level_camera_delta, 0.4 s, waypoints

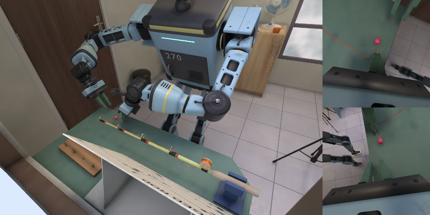R -312 522 712, 49 82 -30, -53 0 -85, 20. L -209 540 632, -45 87 17, 39 2 92, 0. Base. Camera 562, -3 61 79, 100 5 0

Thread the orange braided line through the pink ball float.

R500499500500500500500 L496501501 B500500501
